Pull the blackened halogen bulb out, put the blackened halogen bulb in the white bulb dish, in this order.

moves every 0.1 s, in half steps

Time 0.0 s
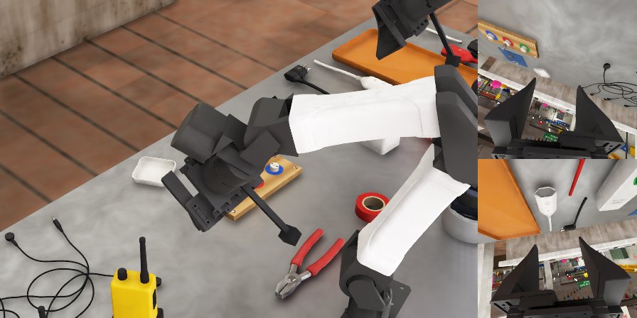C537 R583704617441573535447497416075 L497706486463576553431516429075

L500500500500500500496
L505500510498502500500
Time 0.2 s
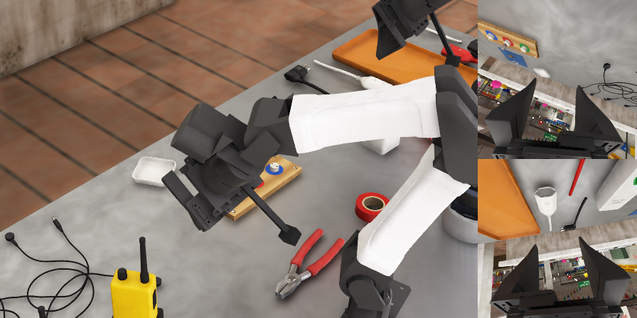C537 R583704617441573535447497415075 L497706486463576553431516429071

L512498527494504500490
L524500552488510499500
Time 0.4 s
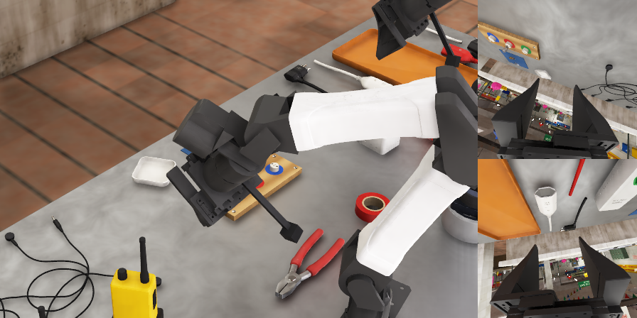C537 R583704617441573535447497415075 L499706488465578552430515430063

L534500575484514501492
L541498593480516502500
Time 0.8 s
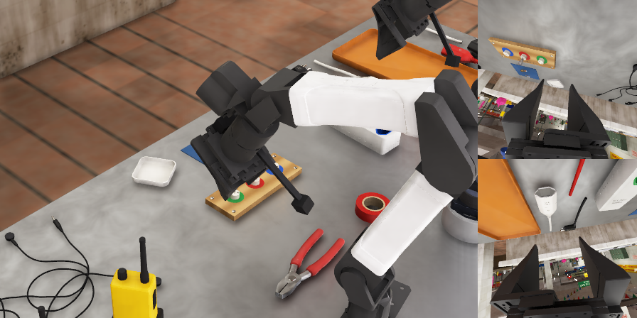C537 R583704617441573535447497416075 L506706504469583546424508436047

L544498606478518502494
L544506604478518500500
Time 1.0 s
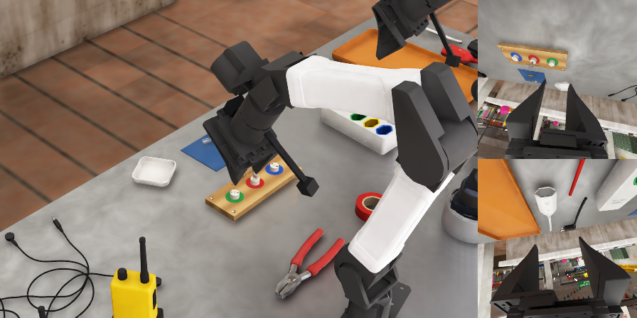C537 R583704617441573535447497416075 L510706513471586542420503440041

L542514602476518500500
L535526593478518500500
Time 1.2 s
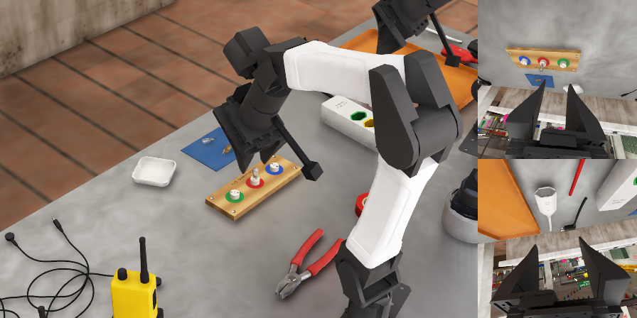C537 R583704617441573535447497415075 L513707522473589538417499444041

L526534578480516500500
L516538555484512499500
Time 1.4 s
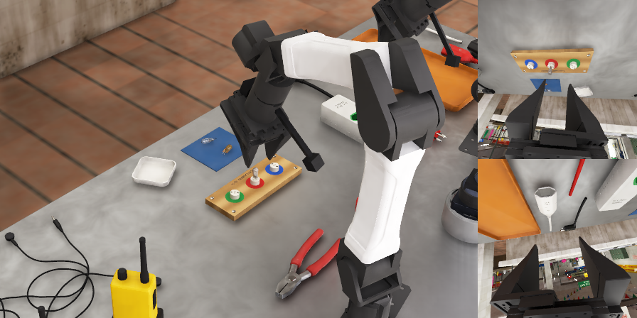C537 R583704617441573535447497416075 L515710528475590534415496448041

L507536535488510499500
L503528518492506499500
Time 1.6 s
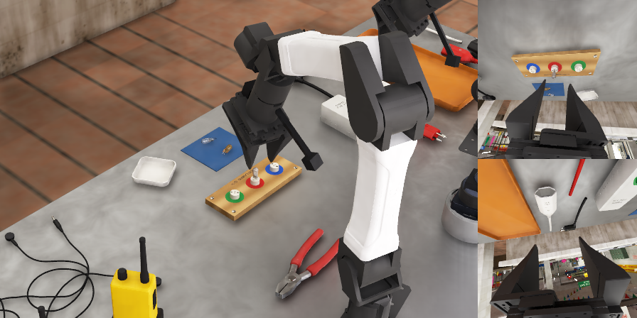C537 R583704617441573535447497415075 L516713530476592532413495451041

hold
L497504508
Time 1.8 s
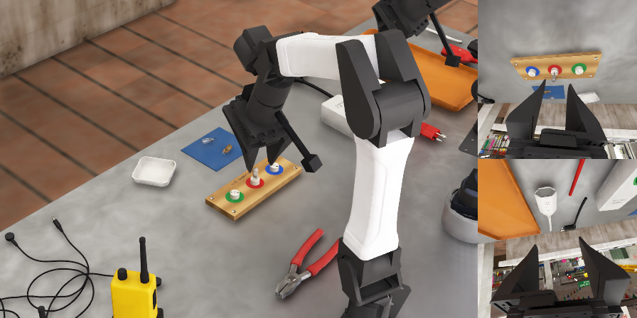C537 R583704617441573535447497415075 L516715530477592530413494451041

hold
L498498506500500502487
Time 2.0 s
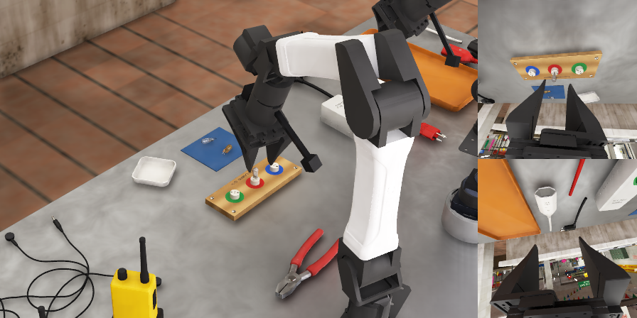C537 R583704617441573535447497415075 L516715531477592531413494451041

L497510514502502500500
L496526524502502500485
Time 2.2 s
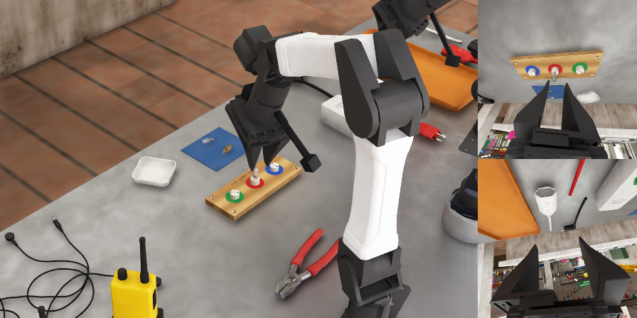C537 R583704617441573535447497415075 L516715532477592531413495451022

L494536530504504500500
L496540524
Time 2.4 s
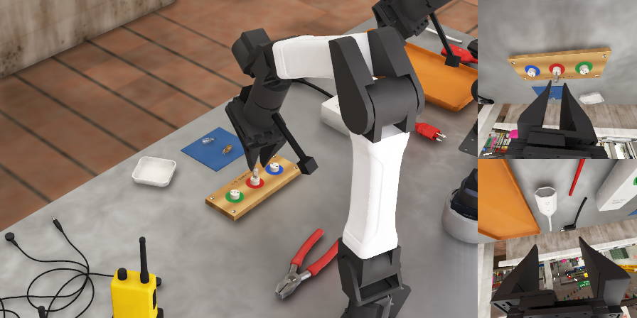C537 R583704617441573535447497415075 L515718535477592532413495452022

L497538516502504498500
L499532510
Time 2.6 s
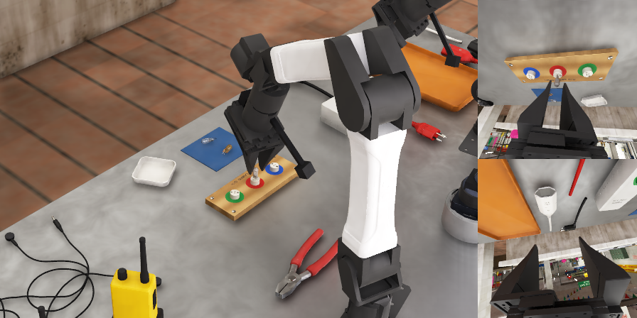C537 R583704617441573535447497416075 L515721536477592533412495452022

L502522506
hold
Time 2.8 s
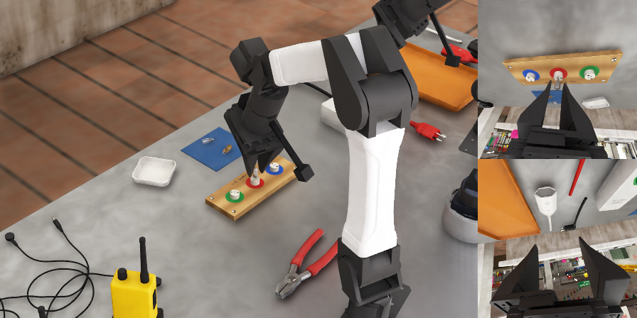C537 R583704617441573535447497415075 L514723536477592533412496453022

hold
L502506500500502500497
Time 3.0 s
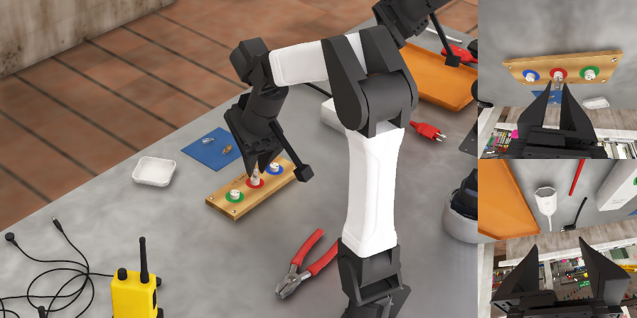C537 R583704617441573535447497415075 L515723536477591533412496453021

hold
L500506500500500498497
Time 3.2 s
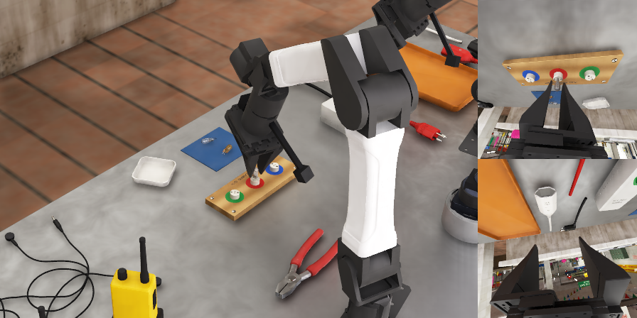C537 R583704617441573535447497415075 L514723536477591534412495453016

hold
L502504502500500500497
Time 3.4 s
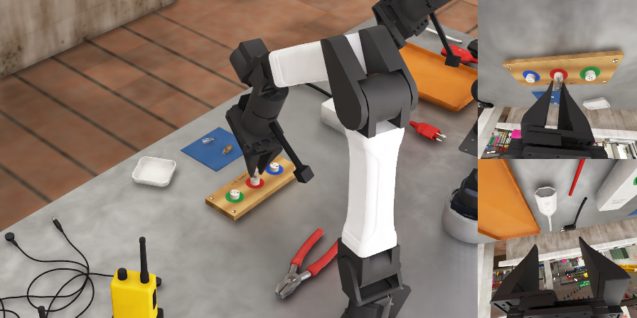C537 R583704617441573535447497415075 L515723536478592534412496453013

hold
L498502500500500500497
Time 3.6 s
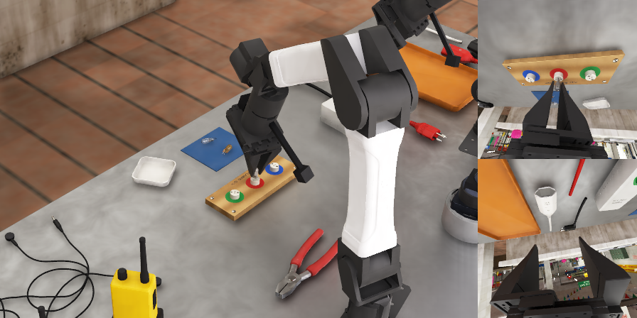C537 R583704617441573535447497415075 L514723536477591534412496453010

hold
L502504500500502498497
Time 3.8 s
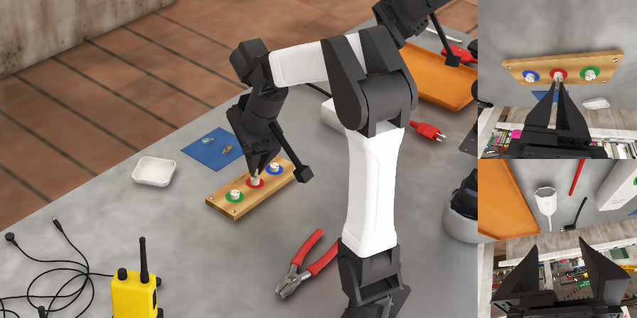C537 R583704617441573535447497415075 L514723536477591534412496453009

hold
hold
L502502500500500500500
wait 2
L500494500
L500484500
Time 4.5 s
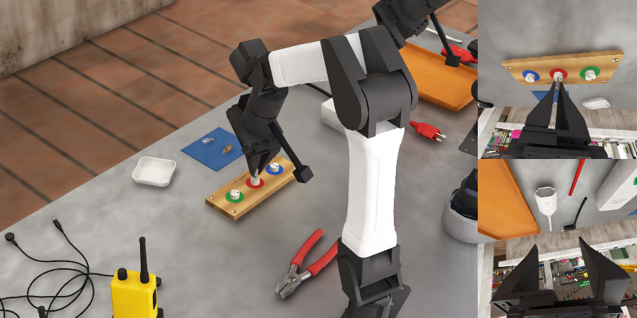C537 R583704617441573535447497415075 L514723536478591534412496453009

L500474498
L502466498
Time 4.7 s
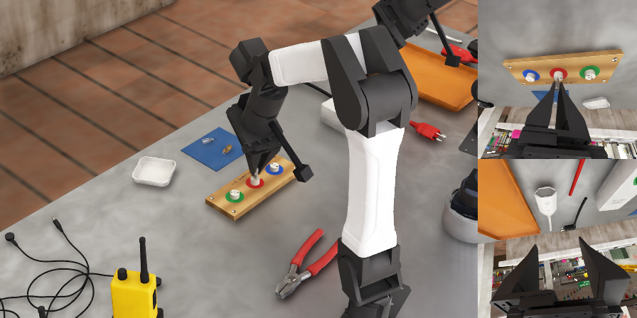C537 R583704617441573535447497415075 L514722536478592534412496453009

L502456498
L504446498
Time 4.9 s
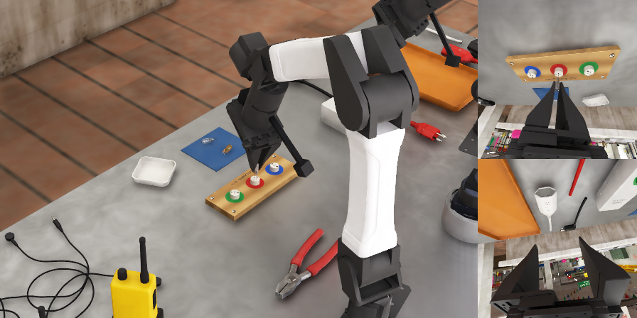C537 R583704617441573535447497415075 L514719536478591534412496453009

L500450496
L500462496
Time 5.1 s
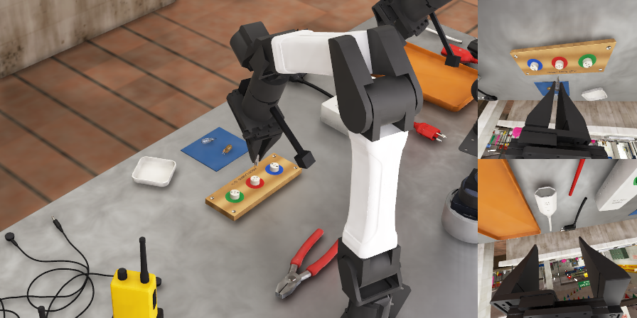C537 R583704617441573535447497415075 L514714536477591534412496453009

L502476496
L502486498
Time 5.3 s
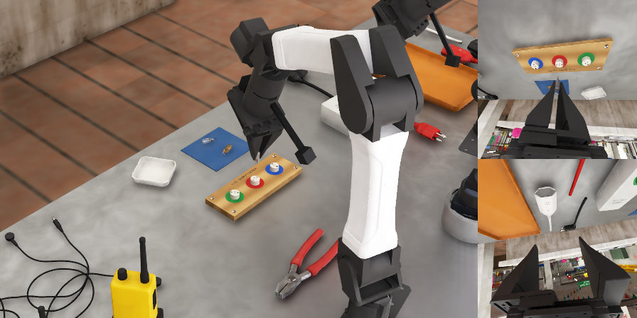C537 R583704617441573535447497415075 L514713536478592533412496453009

hold
hold
L475488508504496502500
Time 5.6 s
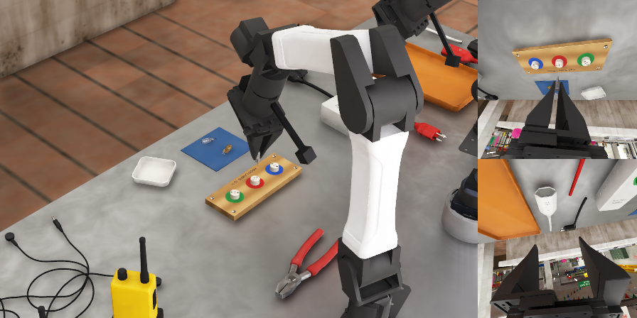C537 R583704617441573535447497415075 L515713536478592533412496453009

L451484514506492502500
L414482521508486505500
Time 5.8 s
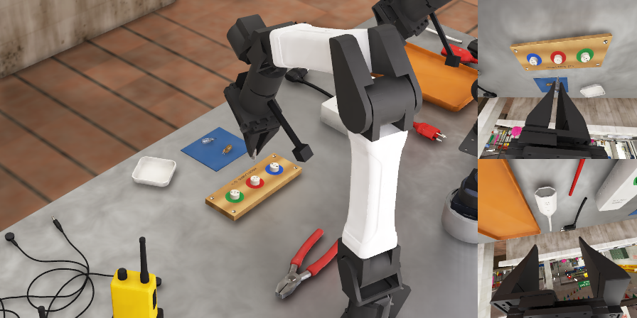C537 R583704617441573535447497415075 L511712537476591534413496451009

L388486523508482505500
L374492524510480507500
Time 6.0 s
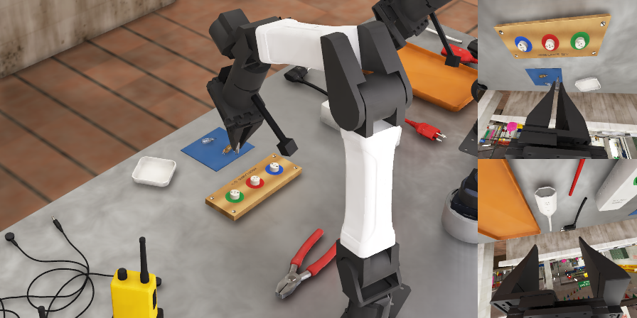C537 R583704617441573535447497415075 L502710539473590535415496447009

L368498526510478507500
L367508528509478509500
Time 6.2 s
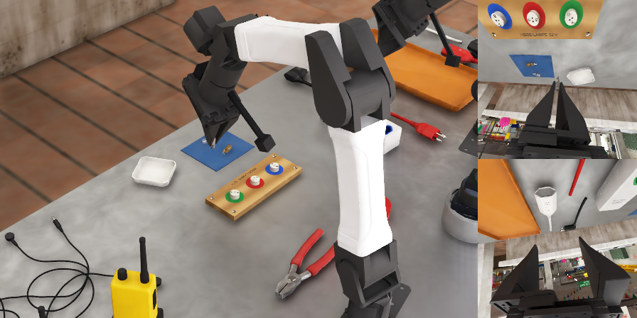C537 R583704617441573535447497415075 L491710541469588536419495441009

L369518530510478507500
L388534525510480507500
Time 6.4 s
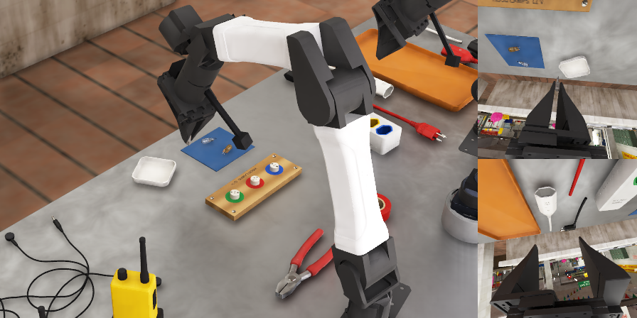C537 R583704617441573535447497415075 L480711544465586536423495436009

L408546519510482505500
L435550513508486505500
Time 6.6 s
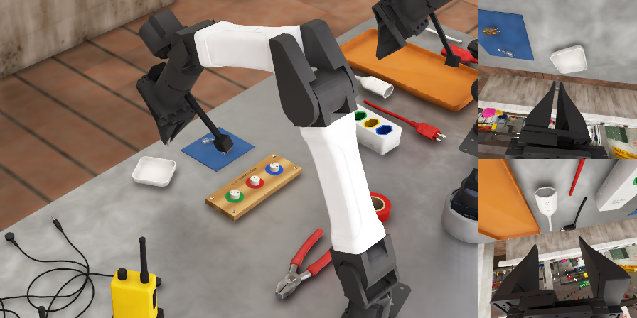C537 R583704617441573535447497416075 L472714545461585536427496432009

L453544510506490504500
L471528508
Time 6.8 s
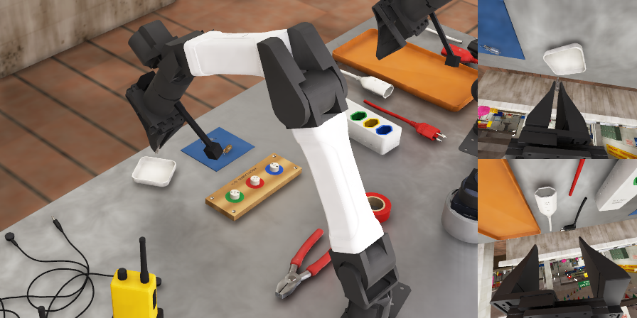C537 R583704617441573535447497416075 L468719546459584536429496429009

hold
hold
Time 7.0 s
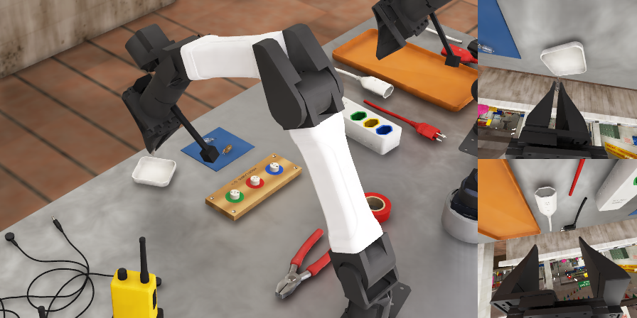C537 R583704617441573535447497415075 L466720547458583537430496429009

L496504500
L496508498
L494518496
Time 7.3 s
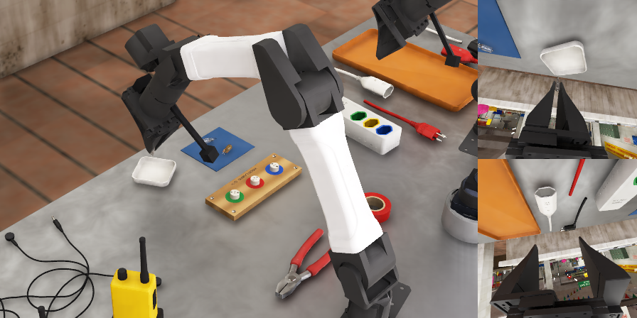C537 R583704617441573535447497415075 L466720547458583537430496429009

L492532493
L496540494
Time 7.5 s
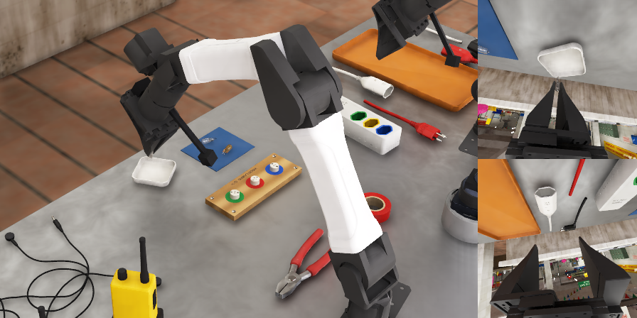C537 R583704617441573535447497415075 L466722546458583537430496429009

L498536496
L500524498
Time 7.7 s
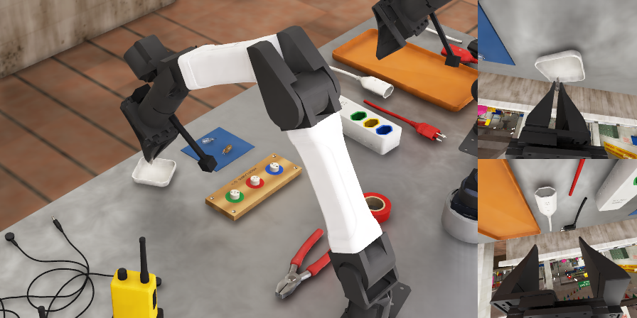C537 R583704617441573535447497415075 L466725546458583537430496429009

hold
hold
hold
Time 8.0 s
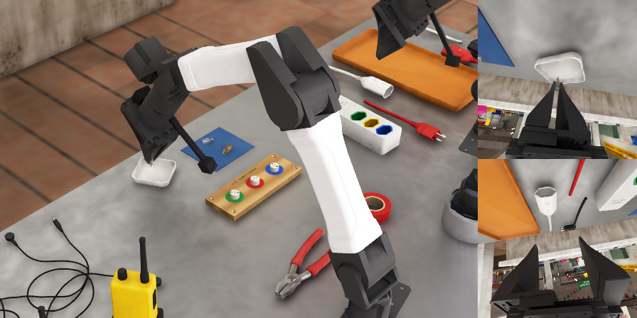C537 R583704617441573535447497415075 L466725546458583537430496429009

L498508498500500498523
hold
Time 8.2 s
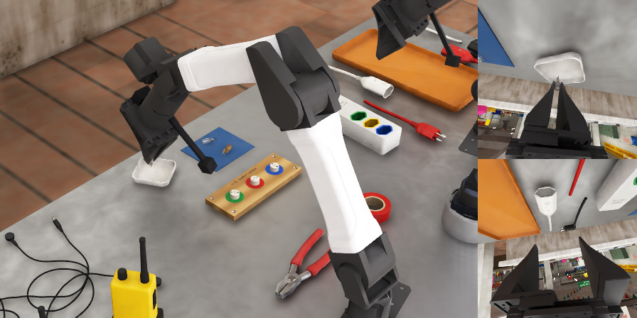C537 R583704617441573535447497416075 L466725546458583537430496429022

hold
L500504500
